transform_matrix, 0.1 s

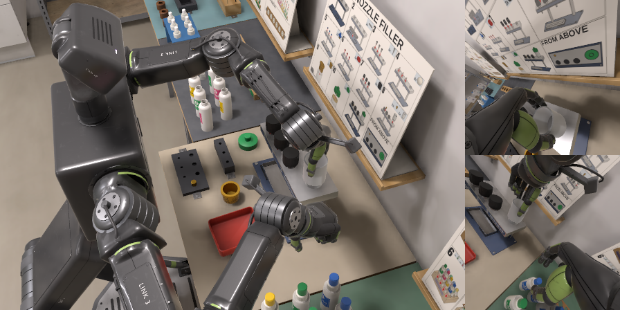R 392 -296 257, -1 0 -100, 94 35 -1, 45, tips 15 17 124, 24 77 125, 7 77 125, -10 40 65, -21 39 59. L 487 -97 254, -1 0 -100, -62 -78 1, 52, tips 14 -10 124, 24 -77 126, 6 -77 125, -10 -40 66, -22 -39 60. Base. Camera 126 -814 1151, 15 66 -74, 96 -27 -5
right matrix: -0.347 0.938 -0.007 0.392 0.938 0.347 -0.002 -0.296 0.000 -0.007 -1.000 0.257; gripper: 0.045; thumb: 0.015 0.017 0.124; index: 0.024 0.077 0.125; middle: 0.007 0.077 0.125; ring: -0.010 0.040 0.065; little: -0.021 0.039 0.059
left matrix: 0.783 -0.622 -0.014 0.487 -0.622 -0.783 -0.003 -0.097 -0.009 0.010 -1.000 0.254; gripper: 0.052; thumb: 0.014 -0.010 0.124; index: 0.024 -0.077 0.126; middle: 0.006 -0.077 0.125; ring: -0.010 -0.040 0.066; little: -0.022 -0.039 0.060
base: 0.000 0.000 0.000

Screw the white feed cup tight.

right matrix: -0.347 0.938 -0.007 0.391 0.938 0.347 -0.001 -0.297 0.002 -0.007 -1.000 0.257; ring: -0.010 0.040 0.066
left matrix: 0.683 -0.731 -0.015 0.487 -0.731 -0.683 0.001 -0.097 -0.011 0.010 -1.000 0.254; gripper: 0.035; thumb: 0.016 -0.029 0.123; index: 0.023 -0.070 0.125; middle: 0.006 -0.071 0.124; ring: -0.010 -0.040 0.063; little: -0.021 -0.039 0.057
